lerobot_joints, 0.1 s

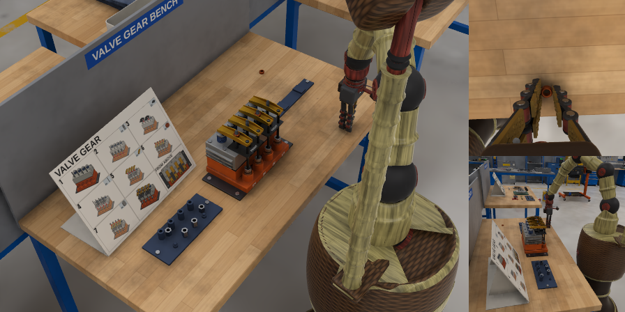R joints 45 20 37 93 0 30 -54, 408 -376 23, 0 0 -100, 16 -99 0, 18. Torso joints 190. Base. Camera -424 941 1451, 50 -47 -72, -70 -71 -2
{"j1.pos": 45.0, "j2.pos": 19.6, "j3.pos": 37.3, "j4.pos": 93.0, "j5.pos": 0.2, "j6.pos": 29.7, "j7.pos": -54.2, "grip.pos": 13, "t1.pos": 190.5, "forward.pos": 0.0, "left.pos": 0.0, "turn_left.pos": 0.0}

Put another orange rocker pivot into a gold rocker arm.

{"j1.pos": 45.0, "j2.pos": 19.1, "j3.pos": 37.4, "j4.pos": 93.4, "j5.pos": 0.2, "j6.pos": 29.3, "j7.pos": -54.2, "grip.pos": 8, "t1.pos": 190.5, "forward.pos": 0.2, "left.pos": -0.2, "turn_left.pos": 0.0}
